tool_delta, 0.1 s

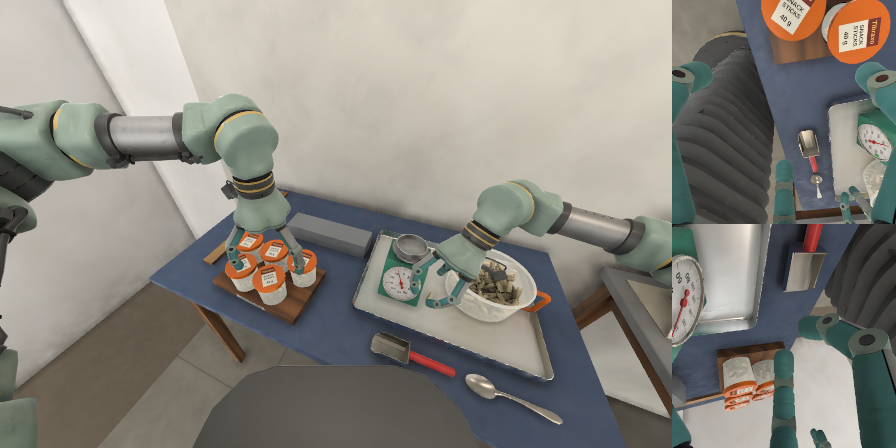R 195 433 277, -47 86 -20, -56 -47 -68, 90, tips 0 -117 122, 18 11 147, -18 10 147. L -127 340 310, 0 100 0, 9 0 100, 119, tips 0 68 147, 59 -33 147, -59 -34 147. Base. Head 0 40. Camera 1369, 0 65 76, 100 0 0

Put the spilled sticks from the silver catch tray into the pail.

R503479539500500500501t500500500i500500500m500501500 L500500500500500500501t500500500i500500500m500500500 B500500500 E500500
